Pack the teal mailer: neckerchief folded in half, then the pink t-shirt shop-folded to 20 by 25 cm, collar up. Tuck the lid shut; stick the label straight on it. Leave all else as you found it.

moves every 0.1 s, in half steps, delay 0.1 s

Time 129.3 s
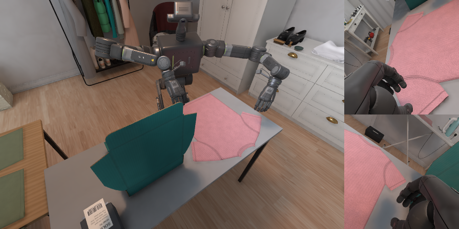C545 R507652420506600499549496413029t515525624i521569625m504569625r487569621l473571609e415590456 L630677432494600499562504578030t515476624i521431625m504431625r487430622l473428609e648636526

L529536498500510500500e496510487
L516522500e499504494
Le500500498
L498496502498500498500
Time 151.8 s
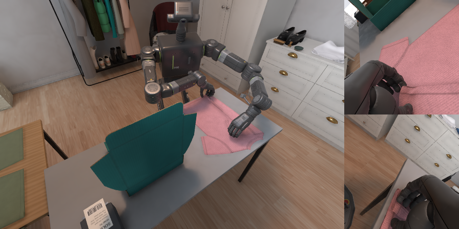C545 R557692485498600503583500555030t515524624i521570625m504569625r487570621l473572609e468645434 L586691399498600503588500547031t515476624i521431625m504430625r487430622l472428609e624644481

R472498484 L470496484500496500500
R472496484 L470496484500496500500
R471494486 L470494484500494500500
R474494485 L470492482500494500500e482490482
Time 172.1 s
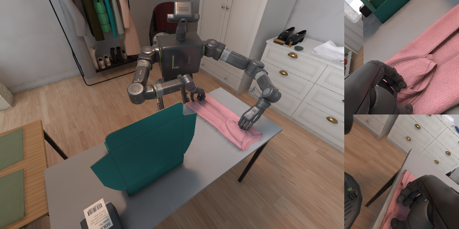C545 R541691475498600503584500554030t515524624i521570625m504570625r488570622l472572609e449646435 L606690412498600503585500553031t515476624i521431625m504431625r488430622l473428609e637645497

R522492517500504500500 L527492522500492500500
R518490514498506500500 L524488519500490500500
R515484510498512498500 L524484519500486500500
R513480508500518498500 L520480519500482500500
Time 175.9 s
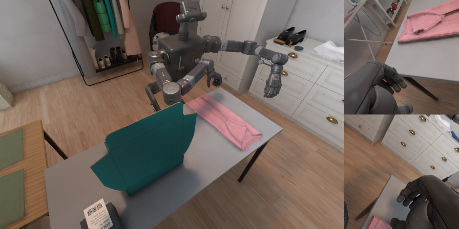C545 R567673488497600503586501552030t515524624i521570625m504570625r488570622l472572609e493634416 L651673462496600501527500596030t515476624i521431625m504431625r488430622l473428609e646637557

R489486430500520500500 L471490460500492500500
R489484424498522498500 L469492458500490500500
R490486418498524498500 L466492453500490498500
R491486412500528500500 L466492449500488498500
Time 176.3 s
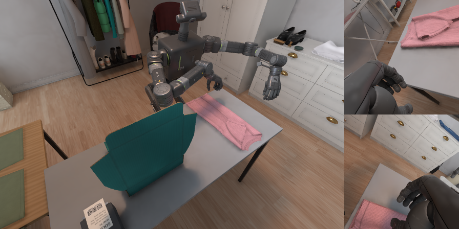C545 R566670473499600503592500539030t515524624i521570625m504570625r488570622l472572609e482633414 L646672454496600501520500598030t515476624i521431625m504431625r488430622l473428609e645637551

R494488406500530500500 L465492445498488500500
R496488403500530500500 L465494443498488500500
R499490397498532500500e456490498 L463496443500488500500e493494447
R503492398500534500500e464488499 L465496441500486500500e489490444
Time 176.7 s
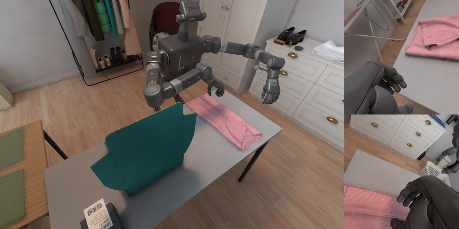C545 R565668455499600504598500520030t515524624i521570625m504570625r488570622l472572609e471632413 L639671442497600500513500599030t515476624i521431625m504431625r488430622l473428609e644637541

R509494396498536500500 L467494439500484500500
R513496397498536500500 L469496440500484500500
R520500394498534500500 L469500440500486500500
R524502388500532500500 L473502440498488500500
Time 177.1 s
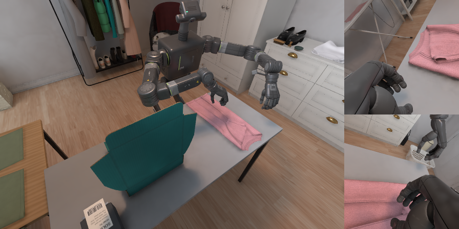C545 R567667433500600503600500495030t515524624i521570625m504570625r488570622l472572609e468631413 L633671430496600501502499600030t515476624i521431625m504431625r488430622l473428609e641635529

R530504387500530500500 L474504438498486498500
R532508387498532500500e526498499 L477506441500486498500
R536512392498532498500e534498500 L477508443500486500500
R537512396498532498500 L481510445498486500500
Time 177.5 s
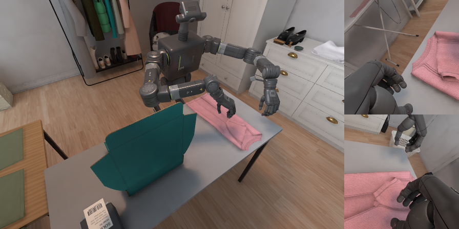C545 R573669410500600504596501474030t515524624i521570625m504570625r488570622l472572609e473631413 L628673418496600501493499600030t515476624i521431625m504431625r488430622l473428609e636635518

R538514406498530500500 L482510449498488500500
R537516416498528500500 L484512454498488500500
R537518430498526500500 L487514460500488500500
R533520444498524498500 L488514466500488498500
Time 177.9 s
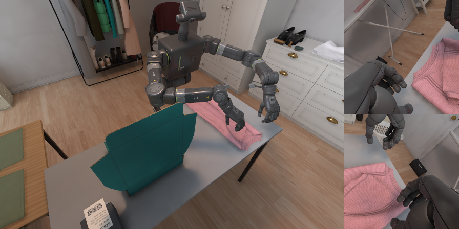C545 R581673391501600504589501455030t515524624i521570625m504570625r488570622l472572609e482632414 L625675407496600499484500599030t515476624i521431625m504431625r488430622l473428609e630636509

R532522458498520500500 L491516473498490498500
R527526463498514500500 L491520477498494500500
R524528471498512500500 L492524481498494500500
R519532474498510498500e531510508 L494526483
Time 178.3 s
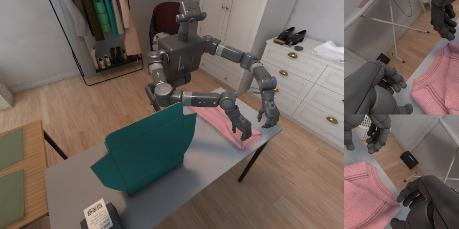C545 R587678382502600503583500444030t515524624i521570625m504570625r488570622l472572609e491635416 L624679401496600499478500598030t515476624i521431625m504431625r488430622l473428609e626637504

R519530480498508498500 L494524487498496500500
R514528482498508498500 L495524489500494500500
R512526487498506500500 L495520493
R507522491498506500500 L497516496
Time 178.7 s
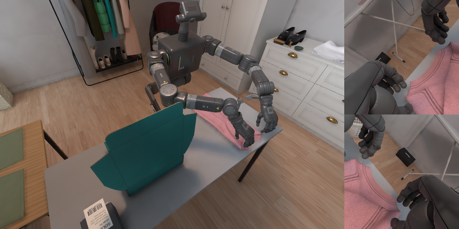C545 R590684378503600502579499439030t515524624i521570625m504570625r488570622l472572609e495637417 L623685398497600499475500597030t515476624i521431625m504431625r488430622l473428609e623640501

R504512497 L498508498498498500500
hold
hold
hold
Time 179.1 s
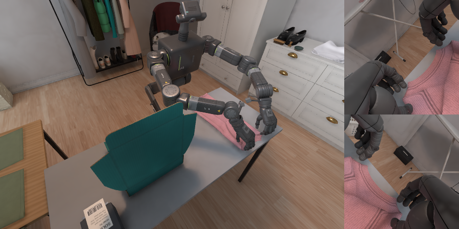C545 R591687376503600502578499437030t515524624i521570625m504570625r488570622l472572609e496637418 L622687397497600498474501596030t515476624i521431625m504431625r488430622l473428609e623640501

hold
Le499492496
R499496504 L499498504
hold
hold
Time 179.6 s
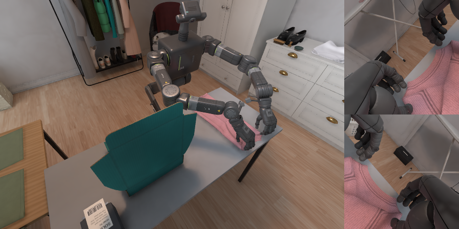C545 R591687377503600502578499437030t515524624i521570625m504570625r488570622l472572609e496637418 L622687398497600498474501596030t515476624i521431625m504431625r488430622l473428609e624639501

hold
L500498502
R500502502 L500502502
R500506502 L498506502
R498510504 L498508504
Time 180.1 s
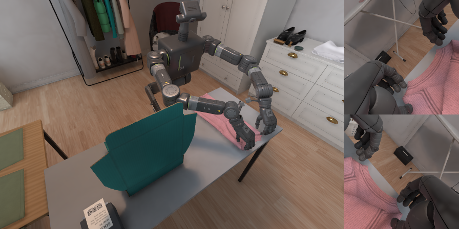C545 R592687377503600502578499437030t515524624i521570625m504570625r488570622l472572609e497638418 L623688398497600498474501596030t515476624i521431625m504431625r488430622l473428609e623640501

R498510504 L498508504
R498510504 L498508504
R499508504 L498510502
R499508504502500500500 L498510502
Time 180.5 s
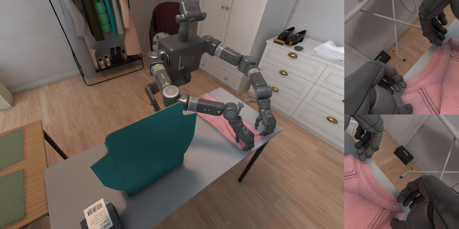C545 R591690377503600502578499437030t515524624i521570625m504570625r488570622l472572609e496639418 L622690398497600498474501596030t515476624i521431625m504431625r488430622l473428609e623641501

R499510504 L498510502
R498510504 L498508504
R498508504 L498508504
R498508504 L498508502
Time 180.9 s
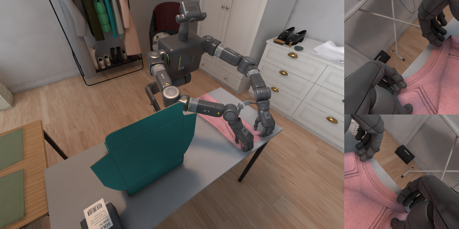C545 R591692377503600503578500437030t515524624i521570625m504570625r488570622l472572609e496640418 L622692398497600498474501596030t515476624i521431625m504431625r488430622l473428609e623642501

R499508504 L498508502
R499510504500500498500 L498508502
R498508504 L498508504
R498506502
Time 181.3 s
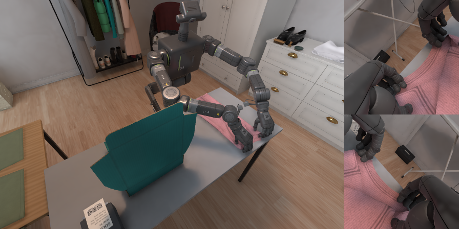C545 R591694378503600503578499437030t515525624i521570625m504570625r488570622l472572609e496641418 L622694398497600498474501596030t515476624i521431625m504431625r488430622l473428609e623643501

R500498502 L500498502
Lt501500501
Rt501498500
hold
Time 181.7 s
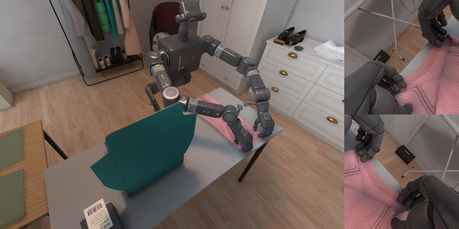C545 R591694378503600503578499437030t515525624i521570625m504570625r488570622l472572609e496641418 L622694398497600498474501596030t515476625i521431625m504431625r488430622l473428609e623643501

R498498502
Rt501499501
Rt500502500i500499500r500496500l500496500
R498502502t500508499i500496500m500498500r500495500l500495500
Rt501513497i500493499m500496499 L500502502
R500504502t501509498i500495499r500497500l500497500 L500504502t500501500
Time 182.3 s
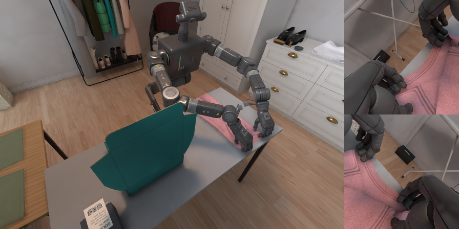C545 R591694378503600503578499437025t515528624i521568625m504569625r488566622l472568609e496641418 L622694398497600498474501596030t515475625i521431625m504431625r488430622l473428609e623643501

Rt500504500m500498500r500497500l500497500 L498504502
R500502500t499498501i500501501
Rt500497501r500498500
Rr500498500l501498500 L500504502t500501500
Rt499497501m500499500r500498500
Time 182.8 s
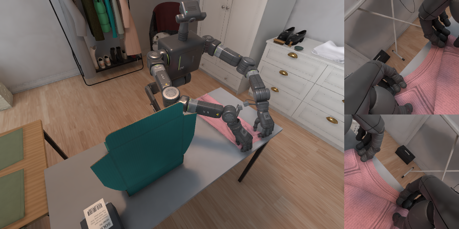C545 R591694378504600503578499437017t516533623i521565625m504565625r488561622l473563609e496642418 L622694398497600498474501596030t515476624i521431625m504431625r488430622l473428609e623643501

hold
Rt499497501l500499500 Lt500501500
Rt499498501m500499500r500499500 Lt500499500i500502500m500501500r500502500l500501500
R498504502t500504499i500496499m500497500 L498504502500500498500t500495500i500505500m500505500r500505500l500505500
Rt501512497i500492498m500495499r500499500l500499500 Li500505500
Rt501518493i500489496m500494498r500498500 Li500505500m500505500r500505500l500505500
R500504500t501516494i500491497m500495498l500498500 Lt500496500i500505500m500505500r500505500l500505500
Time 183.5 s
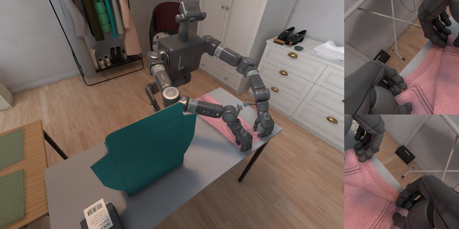C545 R591694378503600503578499437007t516539622i521559624m504562624r488561622l473562609e496642418 L622694398497600499473501596022t515472624i521435625m504435625r488434622l472432609e622643501

Rm500496499r500498500l500498500 Lt500496500i500505500m500505500r500505500l500505500
R500502502 L500506502t500496500i500506500m500505500r500505500l500505500
Rt501509497i499494499m500497500r500498500 Lt500495500i500506500m500505500r500505500l500506500
R500504502t501510496l500499500 L500504502t500495500i500506500m500505500r500505500l500506500
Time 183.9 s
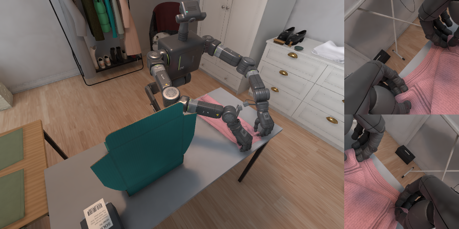C545 R591695378504600503578499437000t517543620i521557623m504559624r488559622l472560609e496642418 L622694398497600498474501596013t514469624i521442626m504441625r488440622l472438609e622643501

Ri499493498m500496499r500498500l500498500 Lt501495500i500506500m500505500r500505500l500506500
Rt501511496i500492498r500498500 Lt501494500i500506500m500505500r500505500l500506500
R498506502t501512496l500498500 Lt500494500i500507499m500505500r500505500l500506500
Ri500492497m501496499r500498499 Lt500493500m500505500r500505500l500506500
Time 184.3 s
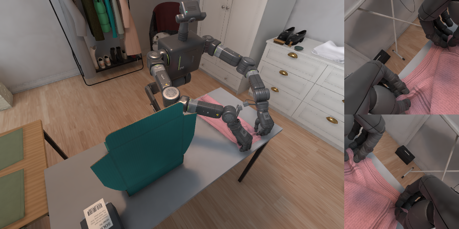C545 R592694378504600503578499437000t516543621i521557624m504558624r488557622l472558609e497642418 L622694398497600498474501596003t515466625i521448626m504446626r488447622l472446610e622643501

Rt501513495i499491497r500498499l500498500 Lt500497499i500505498m500506499r500506500
Rm500495499 Lt501492498m500502499
Rr500498500 Lt502482495i499509497m500504498
L500506502t503474491i498512495m500505497
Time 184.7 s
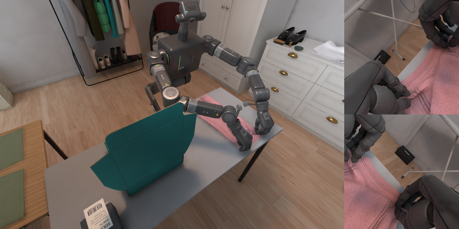C545 R591694378504600503578499437000t516544621i521557625m504558624r488555622l472556609e496642418 L622694398497600498474501596000t515466626i521452625m504450626r487452622l472451610e622643501

R498504502t501514494i500490496l500499500 Lt503471489i498514494m501507497
Lt503472488
R498506500m501495498r500499500
hold
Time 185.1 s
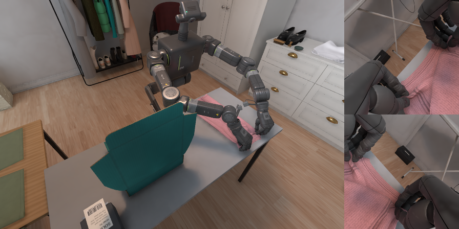C545 R591694378504600503578499437000t516544621i521557625m504557624r487554622l472555609e497642418 L622694398497600498474501596000t513464625i518450625m505450626r487453622l472451610e622643501

hold
R498504502
hold
hold
R500506502
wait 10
R495496505500500502500 L499498506
R495488507 L497490510
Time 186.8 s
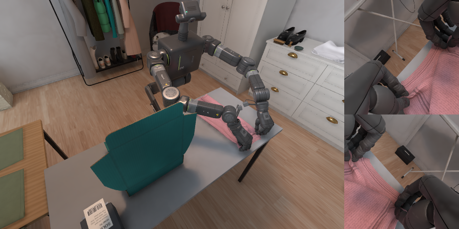C545 R591694378503600503578499437000t516544621i522557625m504557624r487554622l472555609e496642418 L622694398497600498474501596000t513464625i518450625m505450626r487453622l472451610e623643501

R493478511 L494480513
R490468515 L490470517
R488462517r500499500 L488462519500500502500
R488460519500500502500 L485460520
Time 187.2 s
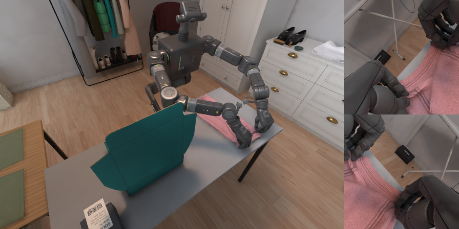C545 R590689380503600502578499437000t516544621i522557625m504556624r487554622l472555609e493640417 L620689401497600498474501596000t513464625i518450625m505451626r487453622l472451610e625641504

R485458520 L485460522
R485458524 L485458524
R482458528 L483456526
R480454528 L480454530
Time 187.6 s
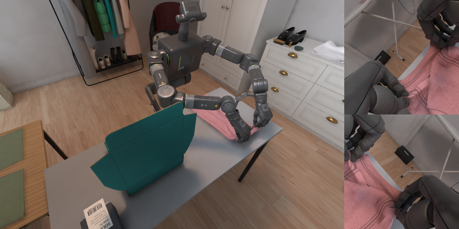C545 R587681384502600502578500437000t516544621i522557625m504556624r487553622l472555609e489636415 L617681405497600498473501596000t513464625i518450625m505451626r487453622l472451610e629638507

R478454531 L478456531
R476454533e475476493 L478456533e516478518
R475454535e474474495 L475456535e514476518
R475454535 L475454537
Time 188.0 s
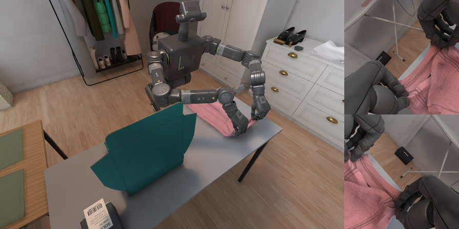C545 R582672391502600502578500437000t516544621i522557625m504556624r487553622l472555609e484631414 L613672411497600498473501596000t513464625i518450625m505451626r487453622l472451610e632634511

R475456535 L475456535
R475458535 L477458535
R475458535 L475460535
R475458535 L475460535
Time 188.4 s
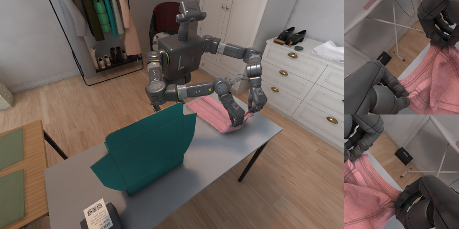C545 R578664397502600502578500437000t516544621i522557625m504556624r487553622l472555609e479628413 L608664418497600498473501596000t513464625i518450625m505451626r487453622l472451610e634631515

R476462533 L476462533
R476464531 L478464533
R478468531 L478468531
R480472530 L478470529
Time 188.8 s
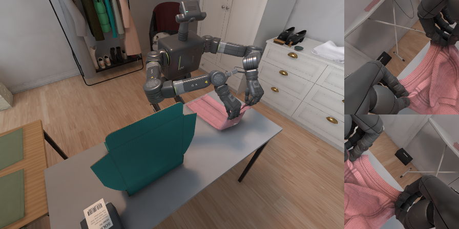C545 R573657404502600502578500437000t516544621i522557625m504556624r487553622l472555609e475625413 L604657425497600498473501596000t513464625i518450625m505451626r487453622l472451610e636628517

R483474526 L481474526
R485476524e488482500 L483478524
R485480520e488482500 L485480520
R486484516e492488501 L488482517
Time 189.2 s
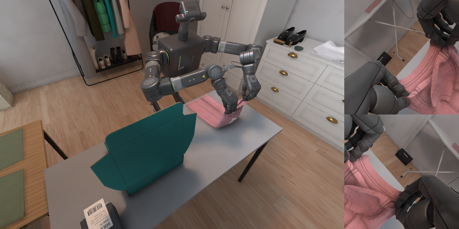C545 R570653408502600502578500437000t516544621i522557625m504556624r487553622l472555609e473622413 L600653429497600498473501596000t513464625i518450625m505451626r487453622l472451610e637626518

R491490511e496500499 L493490511
Le502492502
hold
L500496500
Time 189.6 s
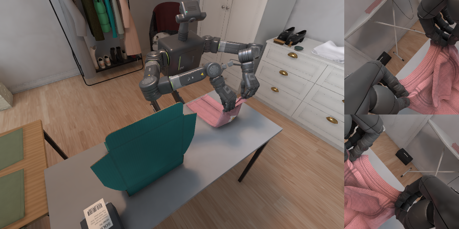C545 R569652409502600502578500437000t516544621i522557625m504556624r487553622l472555609e472622413 L599652430497600498473501596000t513464625i518450625m505451626r487453622l472451610e637624519

hold
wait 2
R500498502
B497500500
B486499500
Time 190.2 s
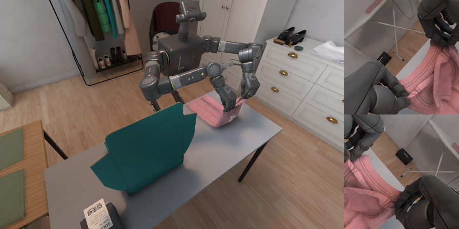C545 R569652409502600503578500437000t516544621i522557625m504556624r487553622l472555609e472622413 L599652430496600499473500596000t513464625i518450625m505451626r487453622l472451610e637624519

B470497499
B457496499
B453496499
B460497500
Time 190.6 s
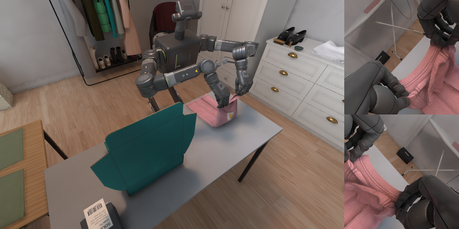C545 R559651422502600502578500437000t516544621i522557625m504556624r487553622l472555609e462621425 L589651443497600498474501596000t513464625i518450625m505451626r487453622l472451610e627624531

B476498500
hold
hold
hold
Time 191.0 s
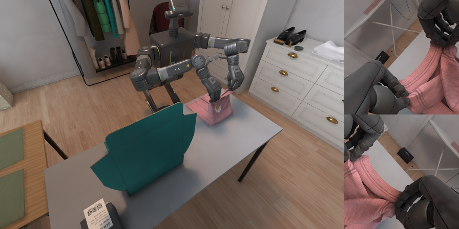C545 R555652426502600503578500437000t516544621i522557625m504556624r487553622l472555609e459622430 L586652447496600499474500596000t513464625i518450625m505451626r487453622l472451610e623624535

hold
hold
hold
hold
